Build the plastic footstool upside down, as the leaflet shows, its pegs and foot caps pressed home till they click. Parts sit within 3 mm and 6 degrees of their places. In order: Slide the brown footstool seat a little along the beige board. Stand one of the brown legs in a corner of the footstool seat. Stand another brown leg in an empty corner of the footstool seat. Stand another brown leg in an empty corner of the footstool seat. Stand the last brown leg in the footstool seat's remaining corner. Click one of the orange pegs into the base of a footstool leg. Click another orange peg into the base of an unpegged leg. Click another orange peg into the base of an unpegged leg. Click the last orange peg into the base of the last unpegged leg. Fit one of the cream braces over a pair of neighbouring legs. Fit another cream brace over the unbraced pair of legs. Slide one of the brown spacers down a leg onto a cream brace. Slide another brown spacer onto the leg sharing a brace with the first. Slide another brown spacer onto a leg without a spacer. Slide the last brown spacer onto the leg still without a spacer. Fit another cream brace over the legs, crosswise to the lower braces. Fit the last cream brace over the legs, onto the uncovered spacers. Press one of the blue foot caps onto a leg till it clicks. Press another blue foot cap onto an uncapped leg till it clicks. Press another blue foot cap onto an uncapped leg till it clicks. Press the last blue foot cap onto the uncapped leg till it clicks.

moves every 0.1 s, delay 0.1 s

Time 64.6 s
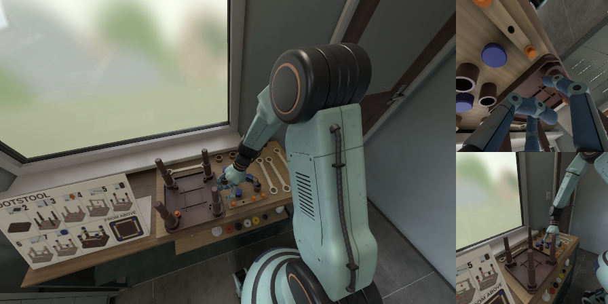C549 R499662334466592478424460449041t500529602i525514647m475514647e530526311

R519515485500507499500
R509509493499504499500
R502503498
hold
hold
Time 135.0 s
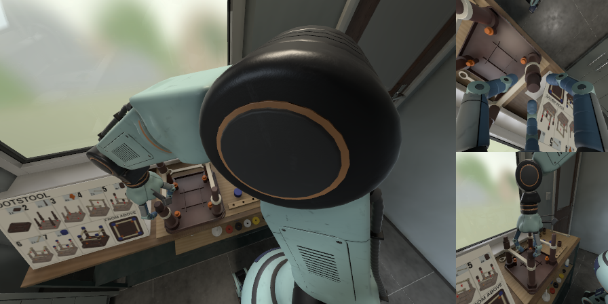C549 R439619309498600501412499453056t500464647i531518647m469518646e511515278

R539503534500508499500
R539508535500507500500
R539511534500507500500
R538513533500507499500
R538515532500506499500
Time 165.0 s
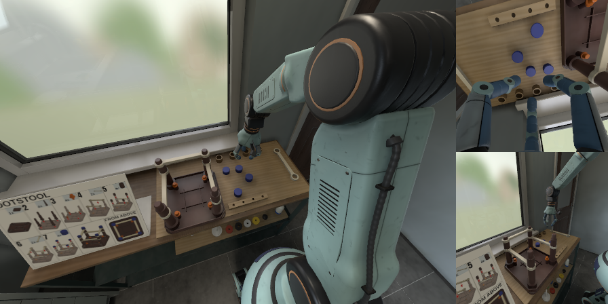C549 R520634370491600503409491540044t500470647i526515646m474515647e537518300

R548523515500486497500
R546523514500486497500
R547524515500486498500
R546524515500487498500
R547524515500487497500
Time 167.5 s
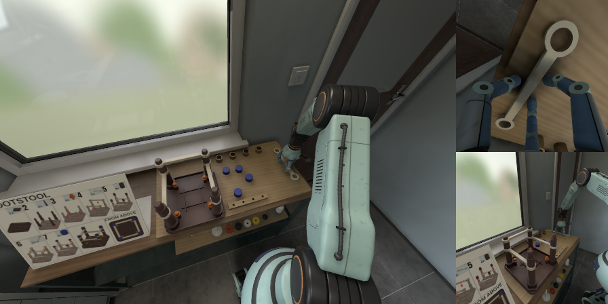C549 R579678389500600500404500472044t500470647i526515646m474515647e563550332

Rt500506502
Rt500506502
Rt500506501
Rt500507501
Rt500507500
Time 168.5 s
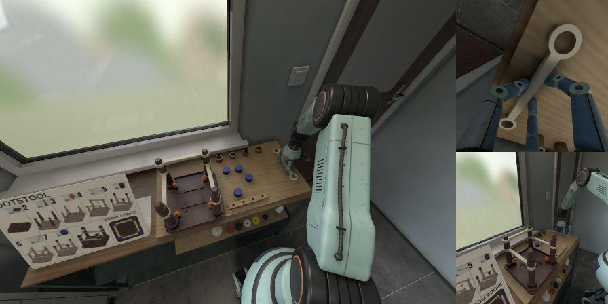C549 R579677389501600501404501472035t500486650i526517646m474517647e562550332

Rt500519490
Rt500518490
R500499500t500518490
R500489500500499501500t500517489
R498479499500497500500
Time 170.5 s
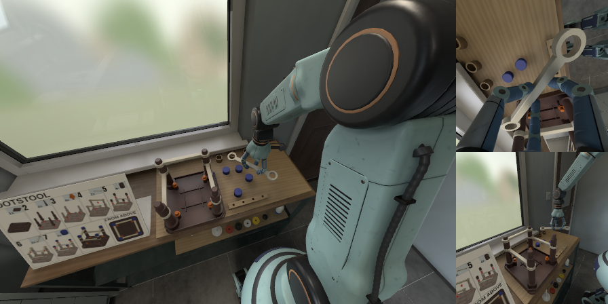C549 R521633354500600501452501412035t500495645i526524647m474524647e536513289

R458477476499486501500
R458478475499486500500
R458479475499486500500
R457481474499486501500
R456483473499486501500
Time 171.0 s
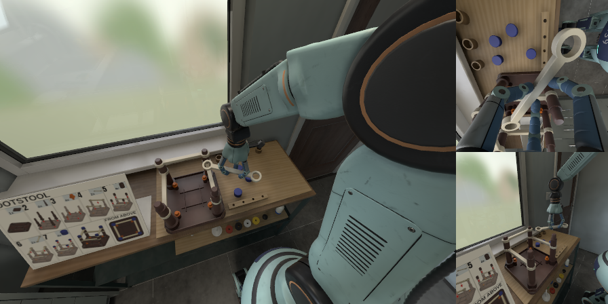C549 R498621339500600501477501403035t500495645i526524647m474524647e534509277

R455485472500486501500
R455488471500485501500
R456490471499485501500
R456493471499484501500
R460497473499483501500
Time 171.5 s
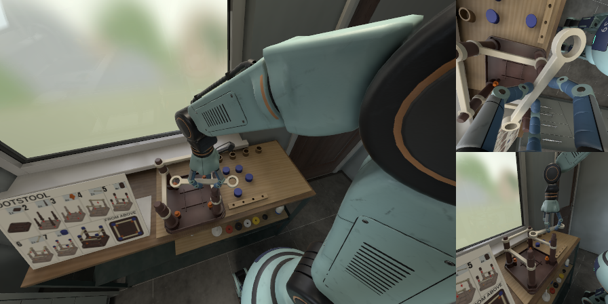C549 R474615323500600501506501400035t500495645i526524647m474524647e531508273

R465500477499483501500
R477503485499486501500
R489504493499490501500
R496502499
hold
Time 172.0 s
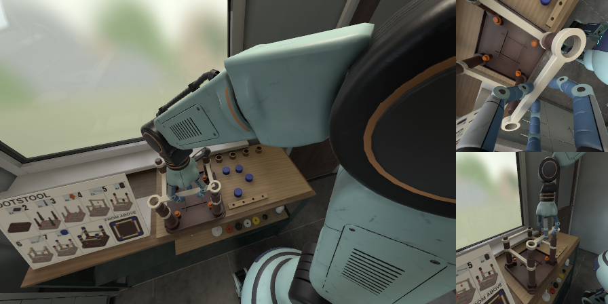C549 R463616315499600500528501404035t500495645i526524647m474524647e527509273

R500500500
hold
R500501500499499500500
R499503502496499499500
R499506504492500498500
R499509505489501497500
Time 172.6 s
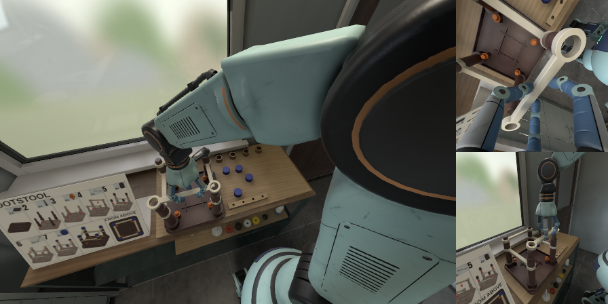C549 R463617316500600496529496404035t500495645i526524647m474524647e524511276

R498511505487500496500
R498511504490500497500
R499511502495500498500
R501513500
R500516500
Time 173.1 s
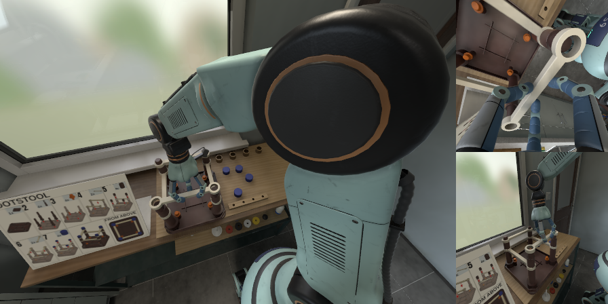C549 R463623317505598480527479406035t500495645i526524647m474524647e517515284

R500516500
R500515500
R500510500
R500503500
hold
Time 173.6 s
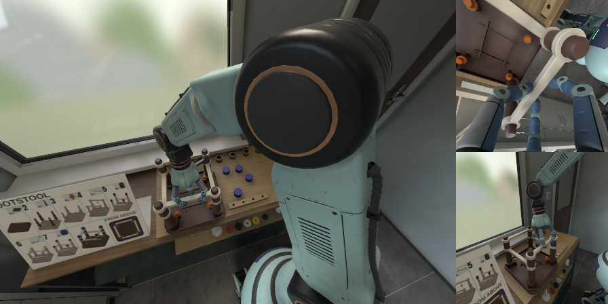C549 R463630317505598480527479406035t500495645i526524647m474524647e514517286

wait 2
R500500499t500499501i499495500m501495500
R501500497t500499500i500498500m500498500
R501500495i501501500m499501500
R501501495t500499499i503502500m497502500
R501501496t500498499i505504500m495504500
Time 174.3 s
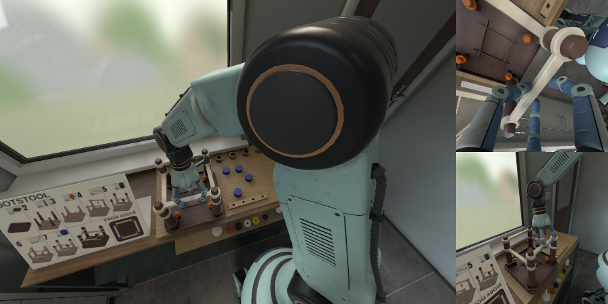C549 R463629316505598480527480406037t500491646i527524647m474523647e515516285

R501501497499500500500t500475500i511503500m490502500
R501501498t500472499i507498500m493498500
Rt500474499i503495500m498494499
R500498500t500488500i501496500m499496499
R500488501i499497499m501497499
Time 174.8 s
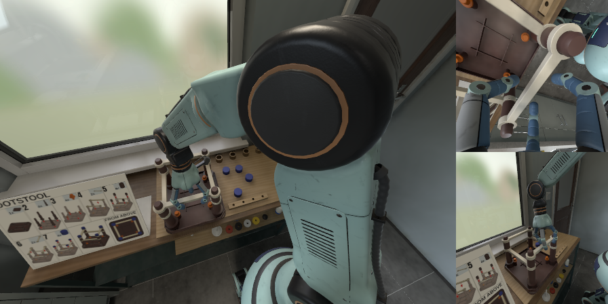C549 R463630315505598480528479406065t500462645i535523647m466522647e515516285

R501478502500501500500i499497500m500498500
R504476507501506500500t500501501
R507478515503511500500i499499500
R515485527503515500500
R523493536503516500500
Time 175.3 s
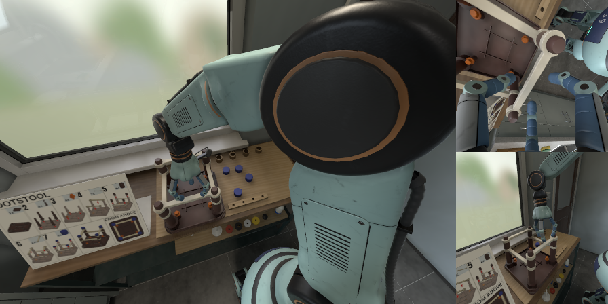C549 R466619320502598482516482403063t500461647i534520647m466520647e521513283

R528501540503515500500
R530506539503513500500
R532513537503513499500
R532518535503513499500
R531522533503513499500
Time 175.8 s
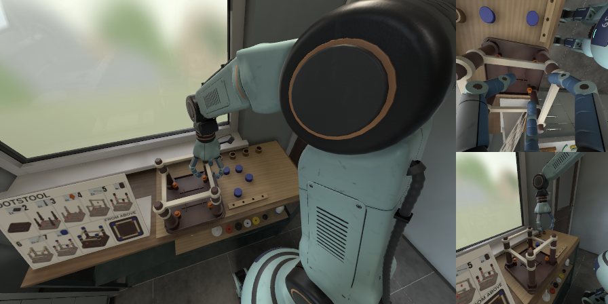C549 R481622341498599486489486402062t500461647i534520647m466519647e525515290

R529525532504513499500
R526528530504513499500
R522532530503513498500
R517535531503515498500
R510538531504515498500
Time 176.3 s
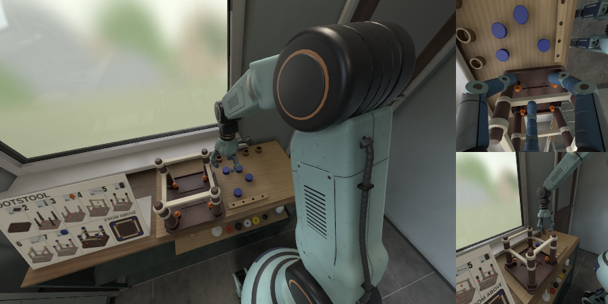C549 R496637359497600492464491407062t500461647i534520647m466519647e525522303

R502539532504516498500
R495539530504516498500
R491540526503515498500
R489540521503514498500
R491534513503512498500
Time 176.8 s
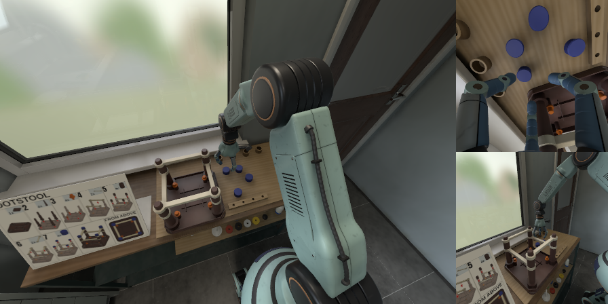C549 R495659375499600497438497421062t500461647i534520647m466519647e519538320

R495524505503508499500
R497514501502504500500
hold
hold
hold
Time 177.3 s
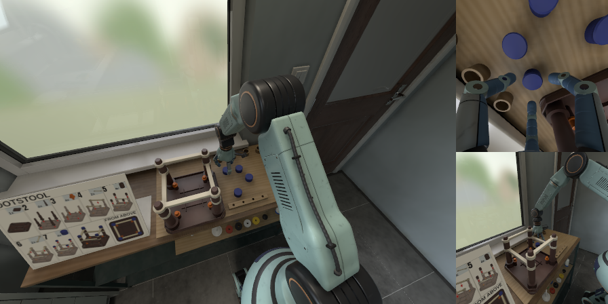C549 R493668378500600500430500428062t500461647i534520647m466519647e517542323

R499507500t500505500i496497500m505498500
R498513500
R499516500t500506500i496497500m505497500
R500514500t500506500i495497500m504497500
R500508500t500505500m504497500
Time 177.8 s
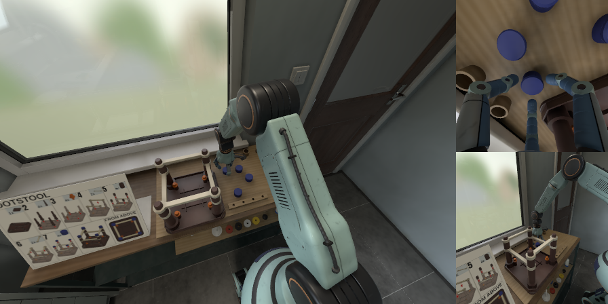C549 R493674378500600500431500428050t500468647i529517647m471517647e516545325

Rt500506500i495498500m505497500
Rt500505500i495498500m505497500
Rt500505500i495497500m505497500
Rt500506500i496497500m505497500
Rt500507498i492495497m508496497
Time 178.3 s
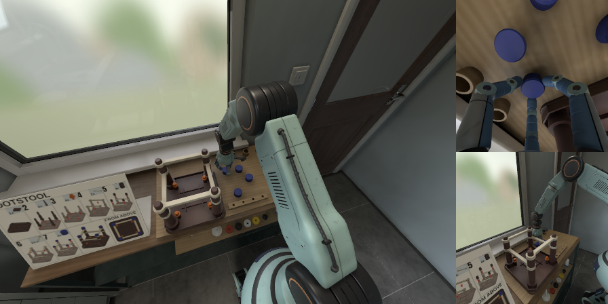C549 R493674378500600500431500428038t500474647i524514647m476513647e516546326

R500498500t500519491i476486487m523487487
R500489500500501500500t500530483i464479474m536479474
R498478502t500532480i461477470m538478470
R489469510500504500500
R479466520500507500500t500530482
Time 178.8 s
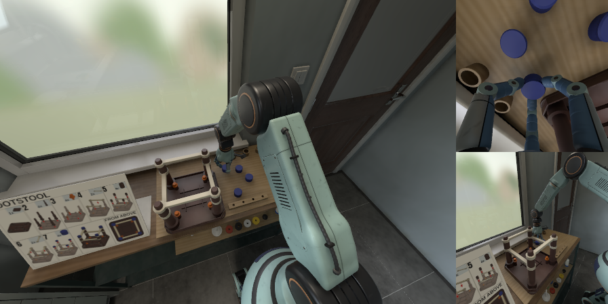C549 R490665380500600501428500430033t500478646i523513646m479513646e516542323

R471469525499507500500i461478471
R465471528499506500500
R462472526500506500500
R461470522500507500500
R461468512500507500500
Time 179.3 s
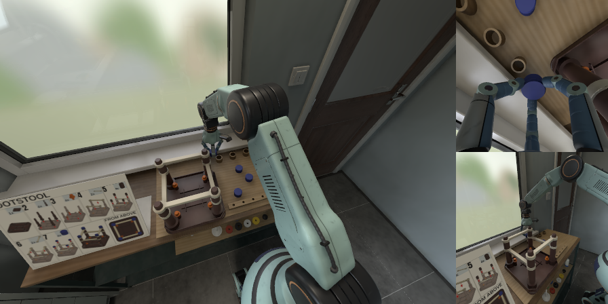C549 R472649393500600499420500440033t500478645i523514646m478513646e510548324

R460466504501507500500
R461465493501507500500
R464466482500507500500
R467466474500507501500
R469469470500506501500
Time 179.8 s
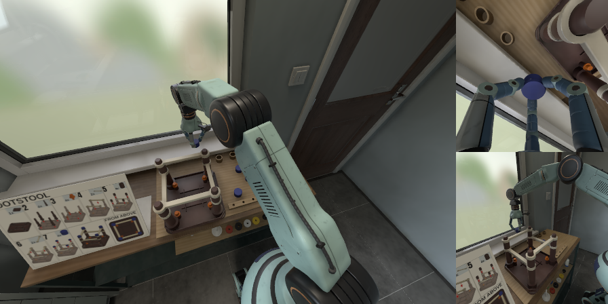C549 R452630387500600500413500451033t500478645i523514646m478513646e502547318

R470471466499506500500
R470474465499505500500
R470476464500505500500
R469478462500506500500
R469481463499506500500
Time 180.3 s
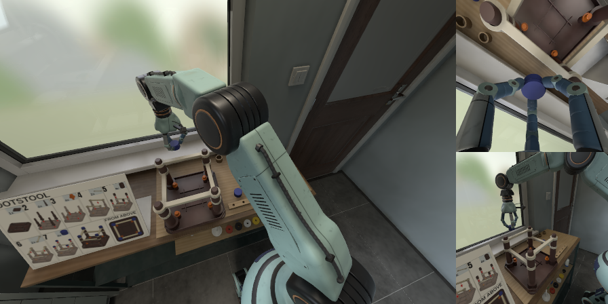C549 R435615367500600500408500461033t500478645i523514646m478513646e496539307

R468484465499506500500
R474491473500507500500
R482498483500506500500
R491500492499504501500
R497500498
